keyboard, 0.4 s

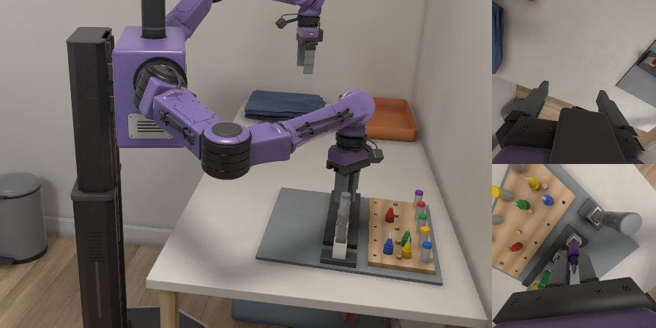R 251 574 1217, 1 100 -1, -78 0 -62, 20. L 198 404 1794, 0 100 0, 11 0 -99, 94. Base. Camera 1506, 1 38 92, 100 -4 0

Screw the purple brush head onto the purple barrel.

R> d1 r1 e50 x20
